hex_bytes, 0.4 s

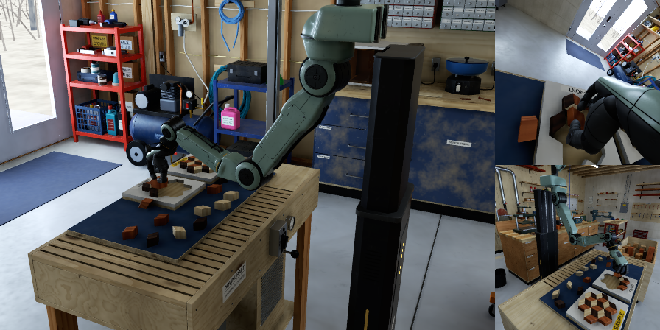R -335 744 1781, 2 100 -2, -57 3 82, 13, tips 23 33 129, 23 77 131, 8 54 76, -13 51 67. Base. Camera 827, 0 36 93, 100 0 0

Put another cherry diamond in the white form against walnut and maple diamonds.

82481D8A7800800800FFF800800800800800800800800800800800800800800800
